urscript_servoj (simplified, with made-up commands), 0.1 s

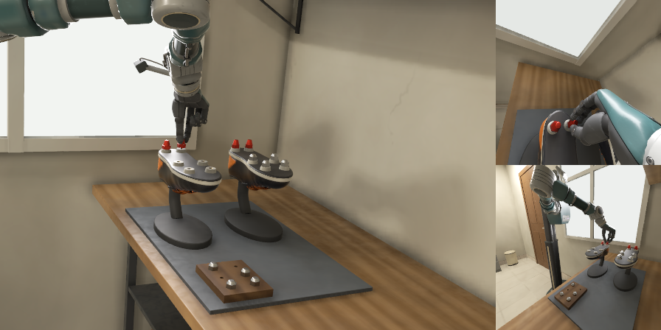R joints 109 54 -128 112 -105 31 -153, 530 -137 217, 0 0 -100, 79 62 0, 6, tips 15 34 124, 24 54 126, 6 56 126, -10 40 66, -22 40 59. Torso joints 748. Base. Camera -385 -1273 533, 69 68 -25, 72 -69 10
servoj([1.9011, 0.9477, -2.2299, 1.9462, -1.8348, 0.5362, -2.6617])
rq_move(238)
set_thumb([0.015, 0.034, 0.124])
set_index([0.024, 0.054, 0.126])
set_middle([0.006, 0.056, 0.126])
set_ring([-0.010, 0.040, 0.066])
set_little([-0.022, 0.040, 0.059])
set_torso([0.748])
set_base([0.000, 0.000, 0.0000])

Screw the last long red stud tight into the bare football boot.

servoj([1.8878, 0.9506, -2.2137, 1.9686, -1.9387, 0.5730, -2.5130])
rq_move(255)
set_thumb([0.016, 0.048, 0.120])
set_index([0.023, 0.050, 0.123])
set_middle([0.006, 0.052, 0.122])
set_ring([-0.010, 0.040, 0.063])
set_little([-0.021, 0.040, 0.057])
set_base([0.000, 0.000, -0.0002])
